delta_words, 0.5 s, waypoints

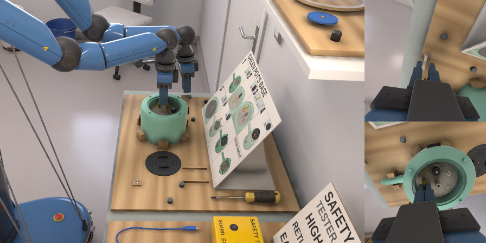R -12 744 1137, 0 100 -2, 5 -2 -100, 6. L 76 808 1334, 10 99 2, 17 0 -99, 18. Base. Camera 870, 4 59 81, 100 -7 0

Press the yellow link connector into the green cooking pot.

R up 2 tipaway 0 close 6 L left 2 down 26 tipaway 0 B500500500
